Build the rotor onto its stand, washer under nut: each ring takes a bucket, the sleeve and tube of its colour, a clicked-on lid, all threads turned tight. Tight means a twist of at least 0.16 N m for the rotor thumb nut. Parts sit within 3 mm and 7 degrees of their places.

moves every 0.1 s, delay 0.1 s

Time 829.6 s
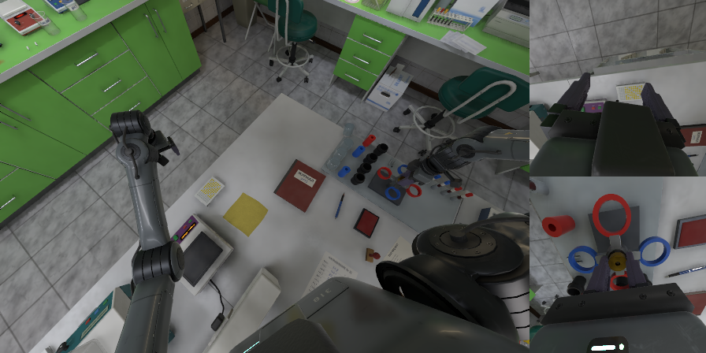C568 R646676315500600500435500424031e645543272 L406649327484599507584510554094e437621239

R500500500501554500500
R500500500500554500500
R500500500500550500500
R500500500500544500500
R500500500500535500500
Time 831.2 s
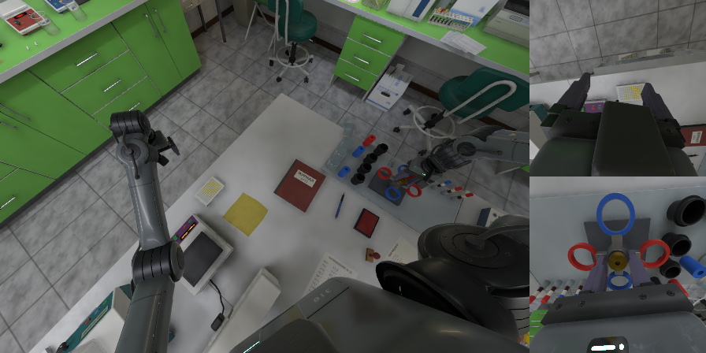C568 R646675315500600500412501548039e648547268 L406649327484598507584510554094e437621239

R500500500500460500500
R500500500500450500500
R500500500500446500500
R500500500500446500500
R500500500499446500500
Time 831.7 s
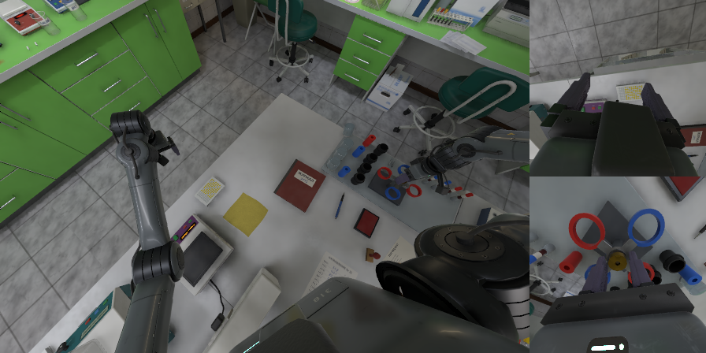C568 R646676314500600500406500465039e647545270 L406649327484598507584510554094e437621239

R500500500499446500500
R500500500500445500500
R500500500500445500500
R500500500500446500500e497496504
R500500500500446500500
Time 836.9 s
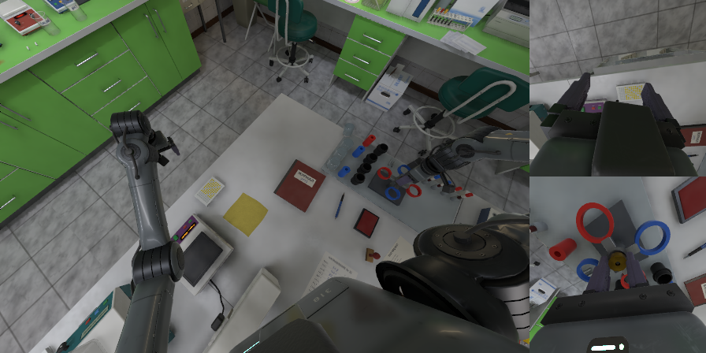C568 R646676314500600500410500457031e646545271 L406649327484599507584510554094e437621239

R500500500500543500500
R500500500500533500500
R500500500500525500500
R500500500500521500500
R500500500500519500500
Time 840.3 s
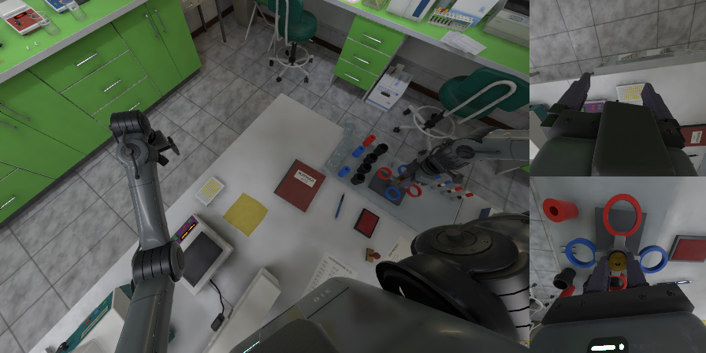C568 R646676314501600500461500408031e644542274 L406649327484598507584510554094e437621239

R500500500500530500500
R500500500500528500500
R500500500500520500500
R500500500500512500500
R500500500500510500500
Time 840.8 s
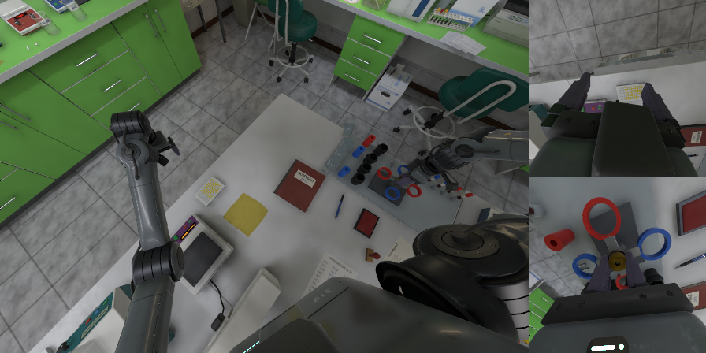C568 R646676315501600500424500435029e646544272 L406649327484599507584510554094e437621239

R500500500500510500500
R500500500500510500500
R500500499500510500500
R500500500500497500500
hold
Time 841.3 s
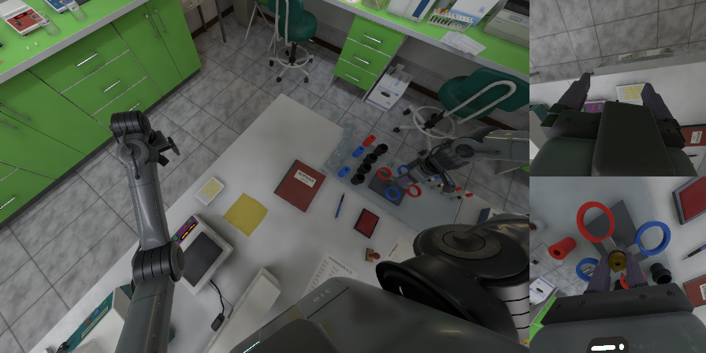C568 R646676315501600500416500446030e646544272 L406649327484598507584510554094e437621239

hold
hold
hold
R500499500500500500514
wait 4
R500498500
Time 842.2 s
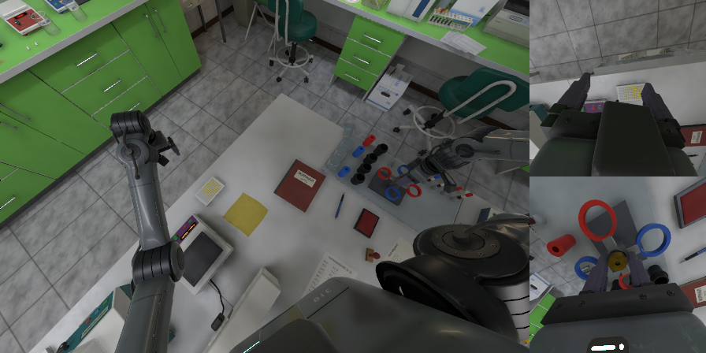C568 R646676315500600500419500441043e646544272 L406649327484598507584510554094e437621239

R499493501
R498488502500499500500
R494486505500496500500
R490488507500492500511
R485492511500484500500
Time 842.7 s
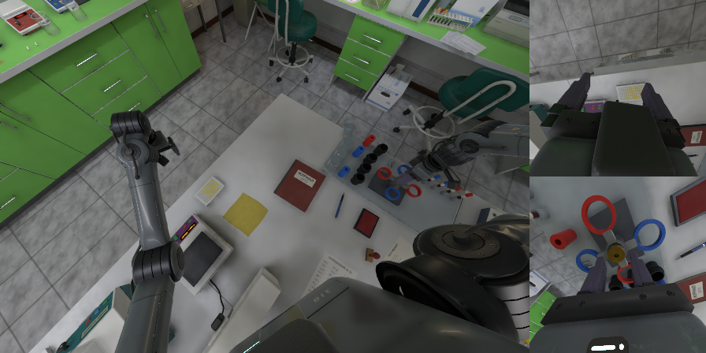C568 R644671316501600500422500438043e646542270 L406649327484599507584510554094e437621239

R481496515500475500500
R475498520500468500500
R471498524500464500500
R470499524500464501500
R473501521500465500500
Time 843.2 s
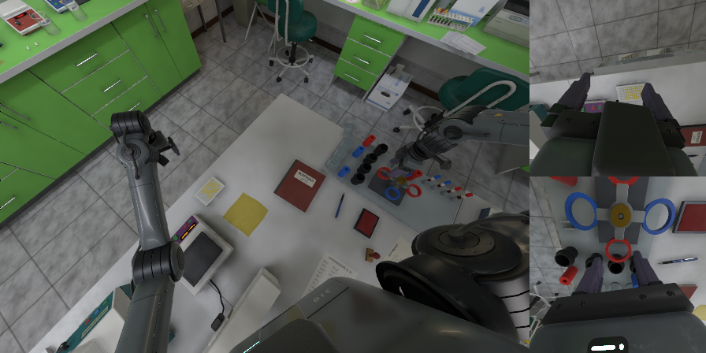C568 R632669326500600500465500406054e644544275 L406649327484598507584510554094e437621239

R480503516500470500500
R486505511500476500500
R489510510500485500500
R488517509500493500500
R490524507
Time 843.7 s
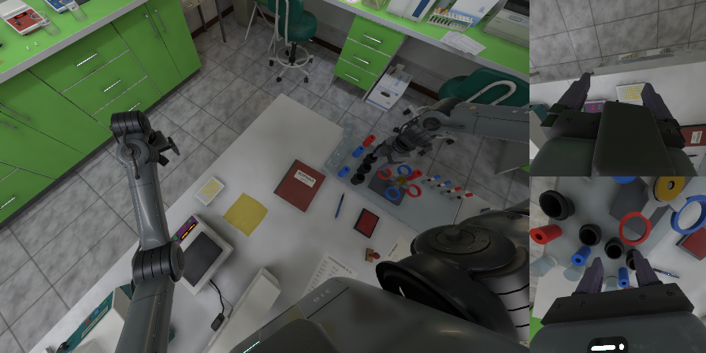C568 R622672334500600500509500400054e643551282 L406649327484598507584510554094e437621239

R494526505
R498521502500500500500
R500513500
R501506500
hold
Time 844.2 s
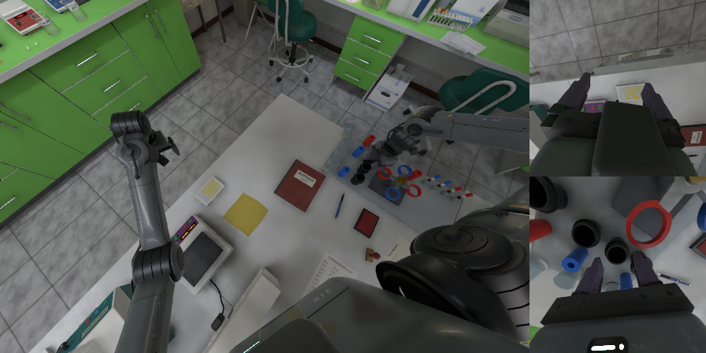C568 R620683335500600500510500401054e642561286 L406649327484598507584510554094e437621239

hold
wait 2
R499504500
R499509500
R500514500
R500515500500500500478
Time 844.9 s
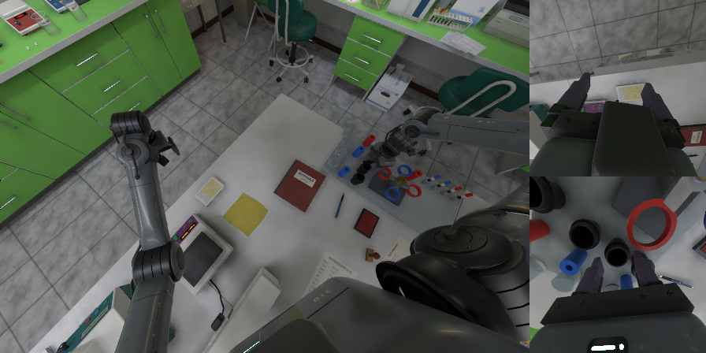C568 R620687336500600500510500401054e641564287 L406649327484598507584510554094e437621239

R500513500
R500508500
R501504500
hold
hold
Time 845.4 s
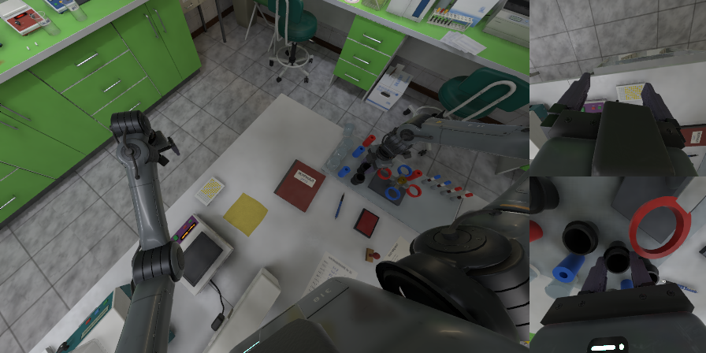C568 R620690336500600500510500401041e641567288 L406649327484598507584510554094e437621239

R500501500500500499500
hold
R500500500
R501495500
R501486500
R500472500
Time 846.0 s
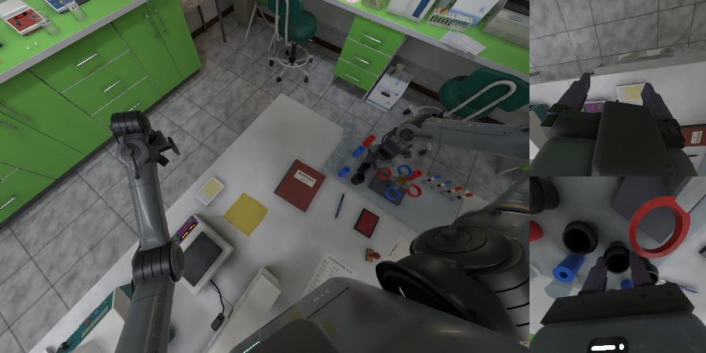C568 R620690336500600500510500401041e641566288 L406649327484598507584510554094e437621239

R500460500
R503453499
R506452496499500501500
R515462489499500506500e505465477
R524474482498500510500
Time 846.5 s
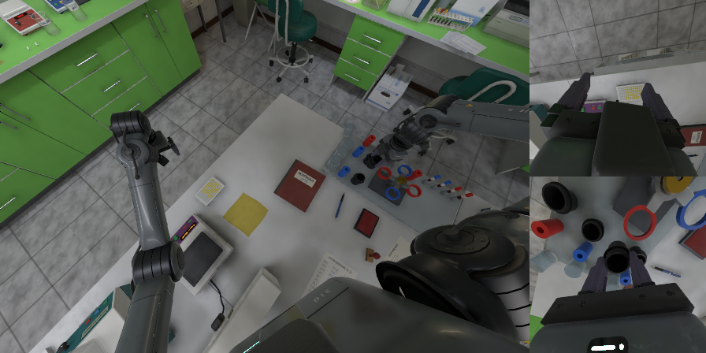C568 R621668335500600500510500401041e643551282 L406649327484599507584510554094e437621239

R527485480498500511500
R524494483499500510500
R517504488499500507500
R512511492499500503500
R506513496500500501500
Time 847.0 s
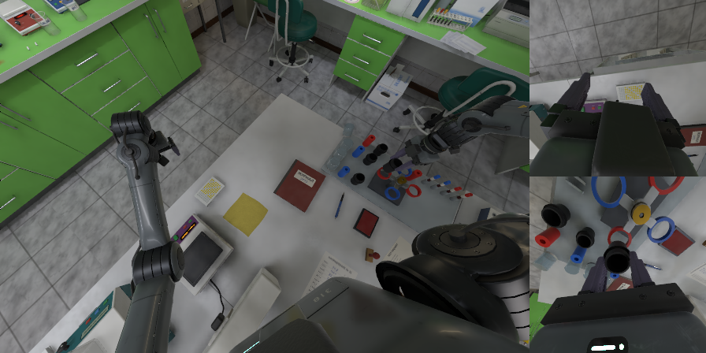C568 R633662326483599497510499401041e644540273 L406650327484599507584510554094e437621239

R502510498
R500506499
R500502500
hold
hold
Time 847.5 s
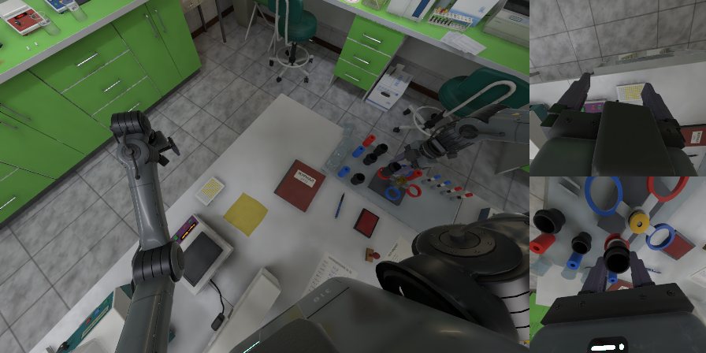C568 R635666325482598497510499401041e644542274 L406649327484598507584510554094e437621239

hold
R500502501
R499505501500500499500
R499506500
R500505500
R501505500500500499500
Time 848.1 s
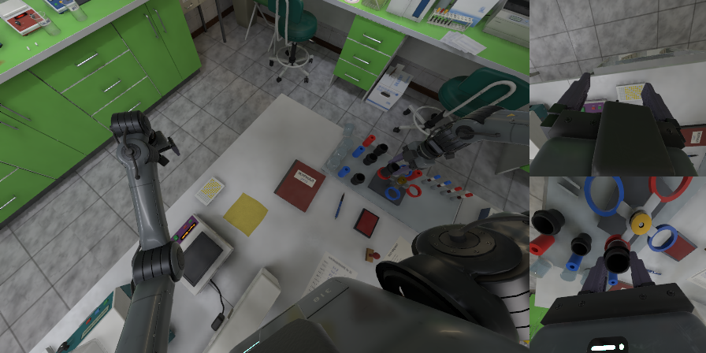C568 R635669325483599497510499401041e644544275 L406649327484598507584510554094e437621239

R501505500500500498500
R499505500501500496500
R497505500501500493500
R496505500501500491500
R496505500501500491500
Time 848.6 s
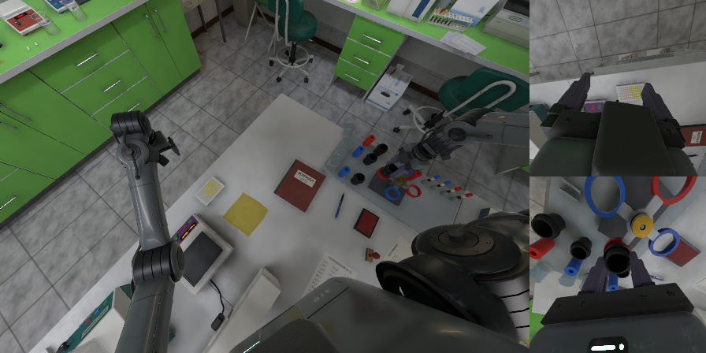C568 R634671325491600498510499401041e644545276 L406650327484599507584510554094e437621239

R498507499501500494500
R499510499500500496500
R499510499
R500508500
R500506500
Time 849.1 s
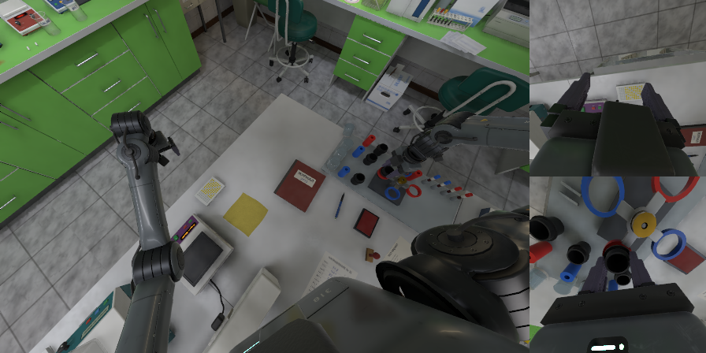C568 R633676325500600499510499401041e644548279 L406649327484598507584510554094e437621239

R500505500500500500513
hold
hold
R500499500
hold
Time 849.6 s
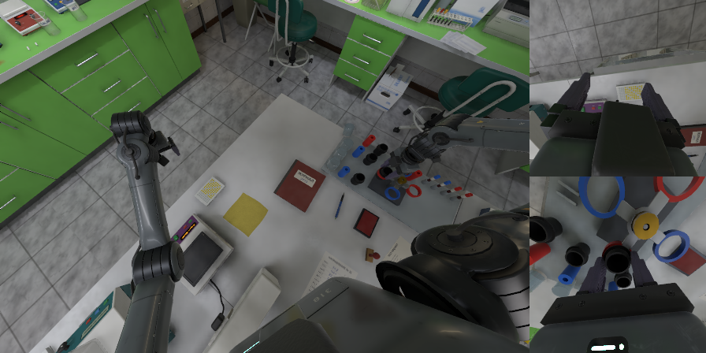C568 R633677325500600499510499401052e644549279 L406649327484598507584510554094e437621239

hold
R500499500
R500495500
R498491500
R491489499
R482490499
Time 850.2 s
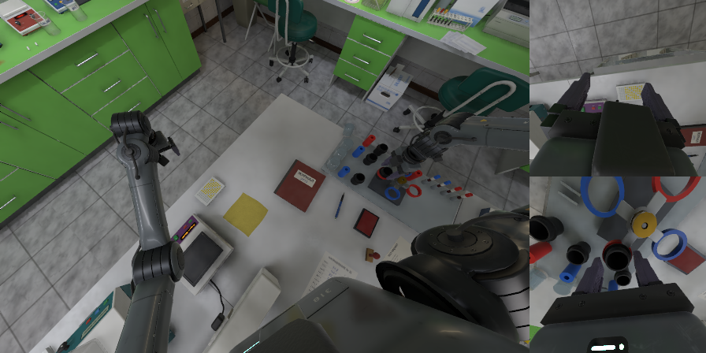C568 R633675325500600499510499401054e644548278 L406649327484599507584510554094e437621239

R471498498
R464506497501500500500
R462511497
R466513496
R476515498
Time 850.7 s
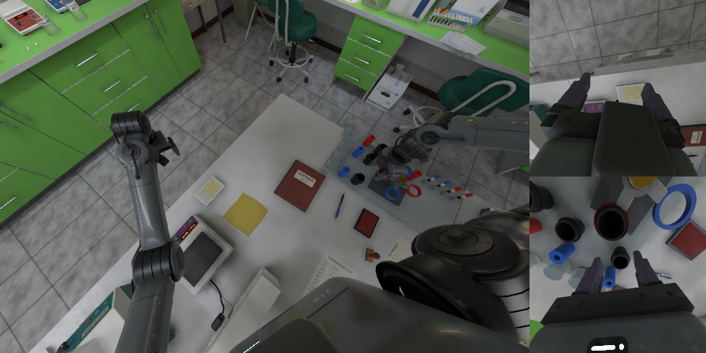C568 R615676323500600500510500401054e643553281 L406650327484598507584510554094e437621239

R487517499
R495515500
R499510499
hold
R500501500
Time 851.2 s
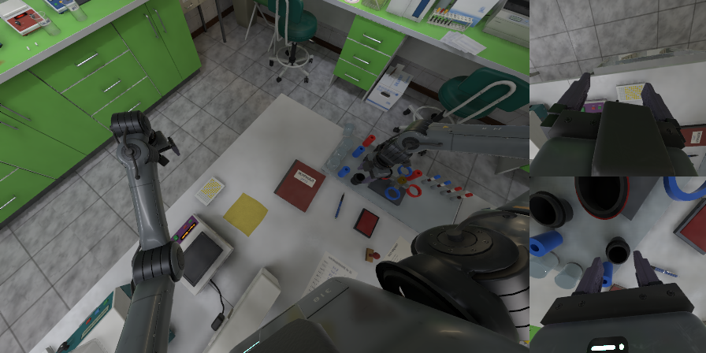C568 R610683323500600500510500401054e643558284 L406649327484598507584510554094e437621239

R500500501
hold
hold
R500504500
R500509500
R500513500
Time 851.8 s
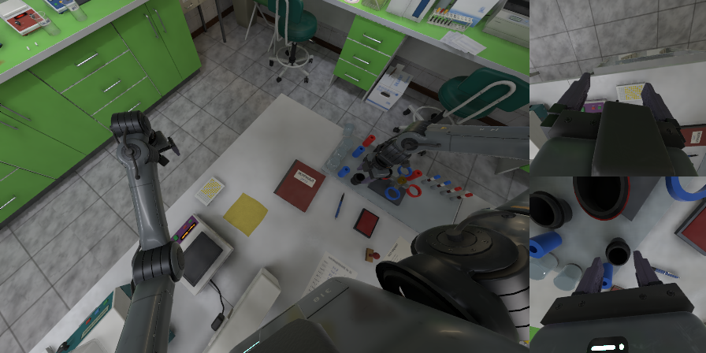C568 R610684323500600500510500401054e643559285 L406650327484599507584510554094e437621239

R500515500500500500478
R500513500
R500508500
R500503500
R500501500
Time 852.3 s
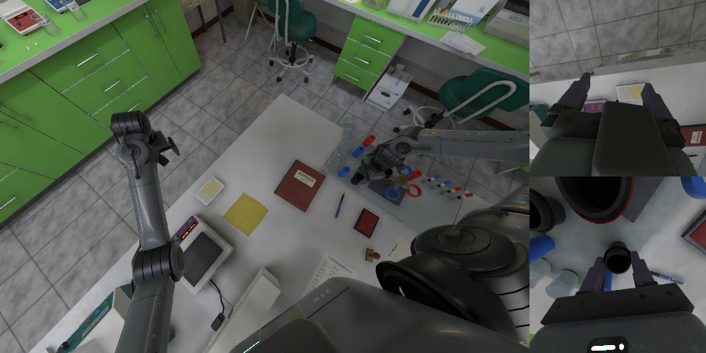C568 R610690323500600500510500401041e642564286 L406649327484598507584510554094e437621239

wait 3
R500500500
R500495500
R500488500
R501476500
R503466498
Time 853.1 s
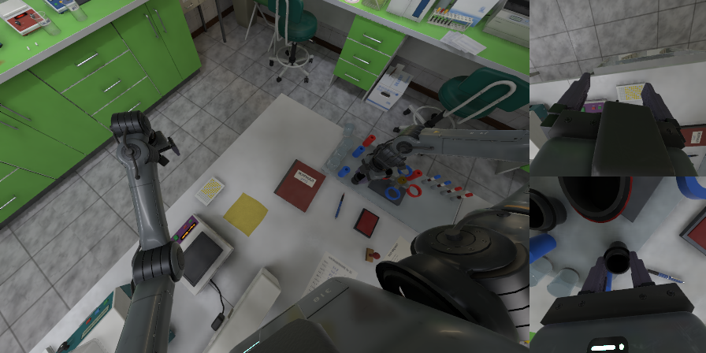C568 R610688323500600500510500401041e642562286 L406649327484598507584510554094e437621239

R511460493
R517459487499500501500e505460475
R524465482499500504500e503459471
R530474477499500508500e501461468
R534482474498500508500
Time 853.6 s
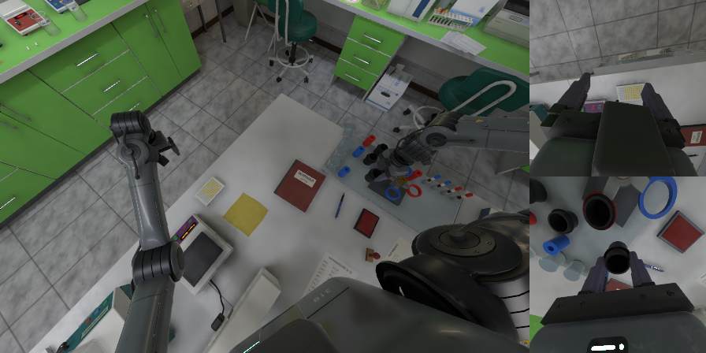C568 R619667316496600500510500401041e644538271 L406649327484599507584510554094e437621239

R535487474499500507500
R532490477499500507500
R527494480499500506500
R520503485499500504500
R513511490
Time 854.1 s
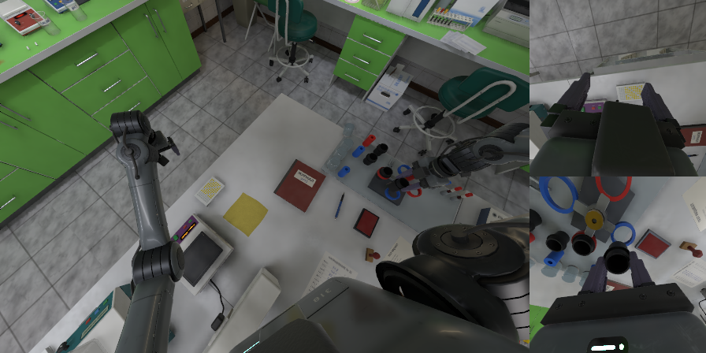C568 R634661305484599498510499401041e643530262 L406649327484599507584510554094e437621239

R506512496
R501509499
R501505500
hold
R500500500
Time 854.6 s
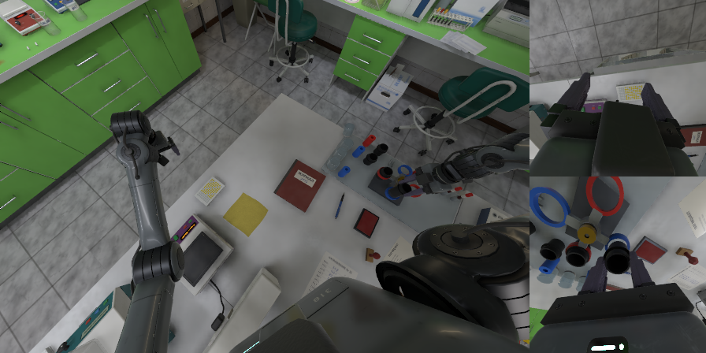C568 R638666302482598497510499401041e644532263 L406649327484598507584510554094e437621239

hold
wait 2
R499502500501500499500
R499505500
R499506500
R500506500
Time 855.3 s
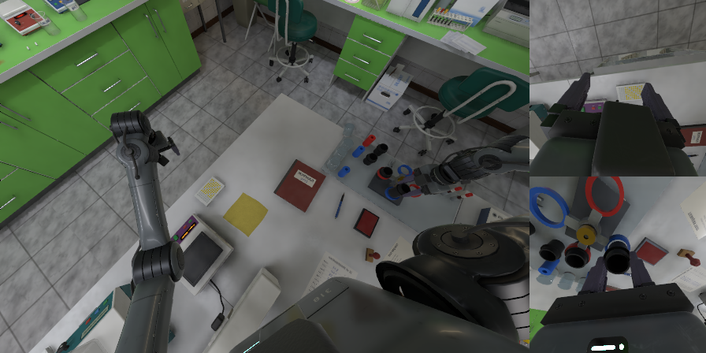C568 R637667302483599498510500401041e644533264 L406649327484598507584510554094e437621239

R500505500501500499500
R500505500501500498500
R499505500500500495500
R498505500500500493500
R497505499501500492500
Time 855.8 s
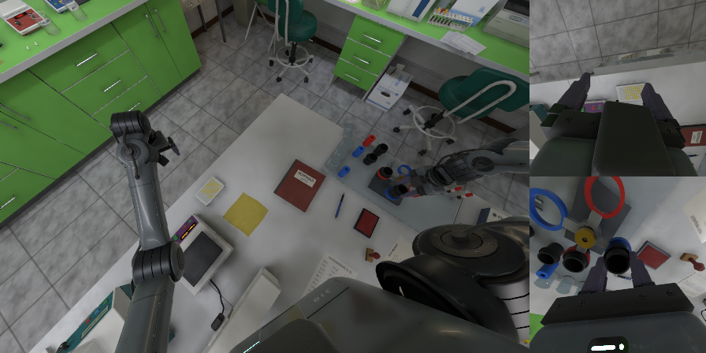C568 R637670302489599499510500401041e645535265 L406649327484599507584510554094e437621239

R497506499501500491500
R498507499501500493500
R498509500501500496500
R499509500500500498500
R501508500
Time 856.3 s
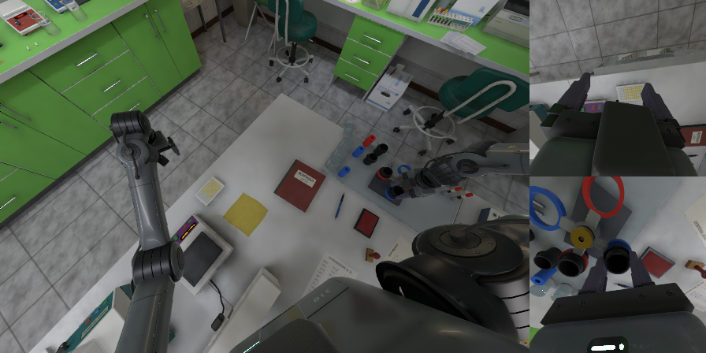C568 R636675302500600500510500401041e645537268 L406649327484598507584510554094e437621239

R501506500
R500505500500500500513
hold
hold
hold
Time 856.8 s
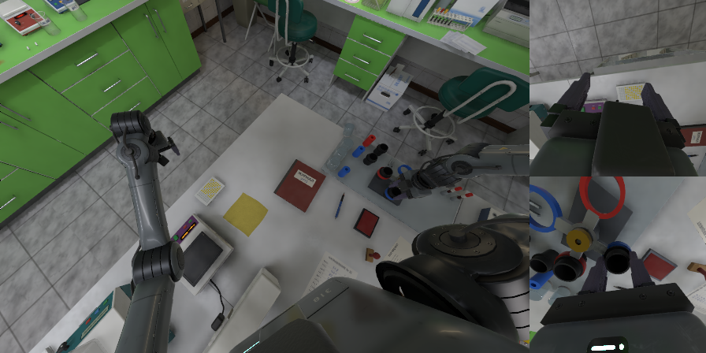C568 R636677302501600500510500401041e645540270 L406649327484598507584510554094e437621239

hold
hold
R500498500
R500493500
R500487502
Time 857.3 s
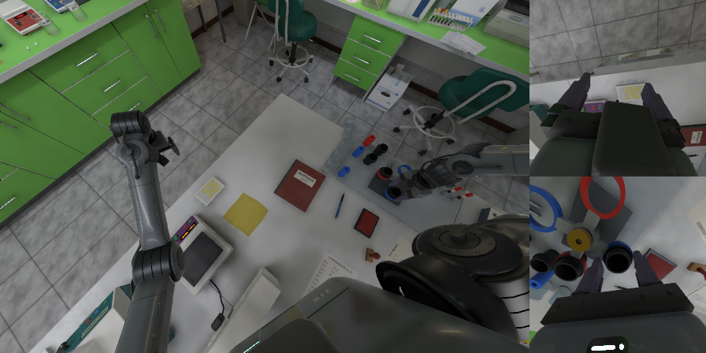C568 R636676302501600500510500401054e645538269 L406649327484598507584510554094e437621239

R499480510
R497477521
R495484535
R494494546
R493499551
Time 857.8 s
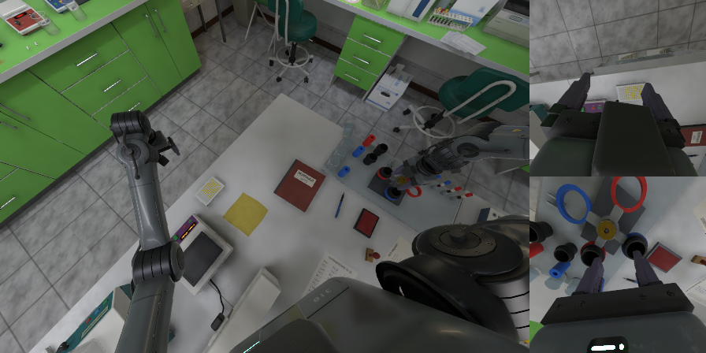C568 R634667313501600500510500401054e644536269 L406649327484598507584510554094e437621239

R493501552
R493502552
R493505550
R495514543500500500500
R496524533
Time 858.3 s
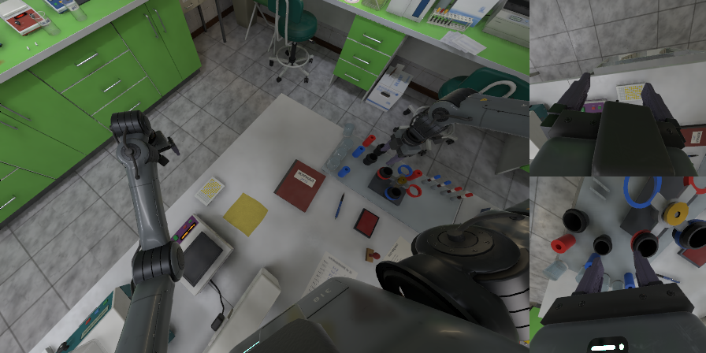C568 R631669341500600500510500401054e643552282 L406649327484598507584510554094e437621239

R497529520
R499528509
R500520503
R501512501
R501506500
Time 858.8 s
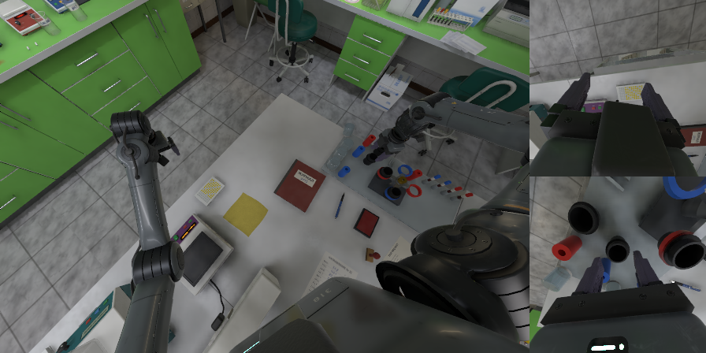C568 R630682349500600500510500401054e640569290 L406649327484598507584510554094e437621239

hold
hold
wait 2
R500504500
R500509500
R500513499
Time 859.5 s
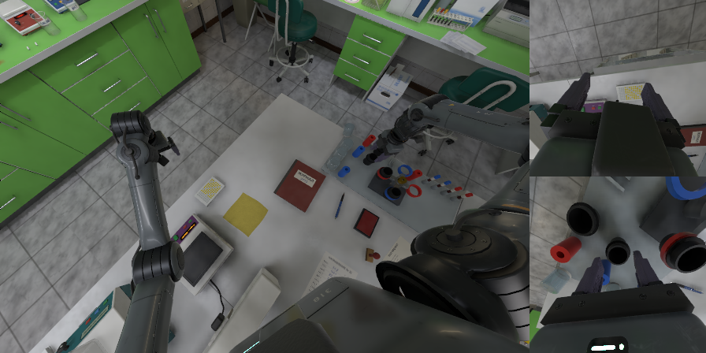C568 R630684349501600500510500401054e639570290 L406649327484599507584510554094e437621239

R500515499500500501478
R500513500
R500508501
R500504500
hold
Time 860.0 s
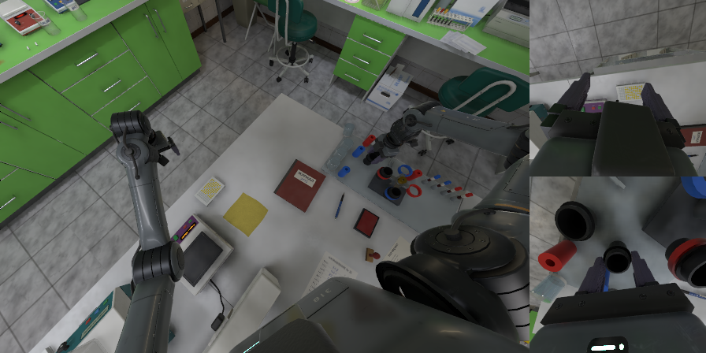C568 R630690349500600500510500401042e638574291 L406649327484598507584510554094e437621239

hold
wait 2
R500500500
R500494500
R501486500
R503471499
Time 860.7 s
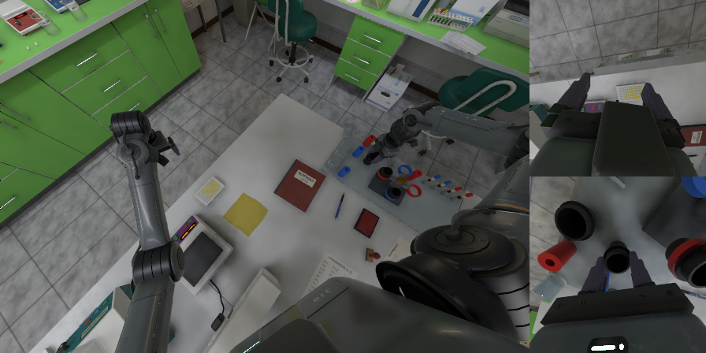C568 R630689349500600500510500401041e638574291 L406649327484598507584510554094e437621239

R506460496
R511459492
R516465487500502501500e507468485
R522471482500506504500e508469480
R529476477500510507500e507467477
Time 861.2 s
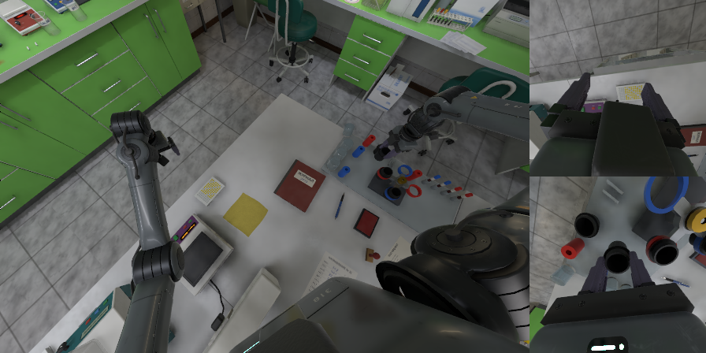C568 R635671345500600500509500400041e642558285 L406649327484599507584510554094e437621239

R534482473500512508500
R536486471500511507500
R532490475500509506500
R525495480500508505500
R518503486500505504500
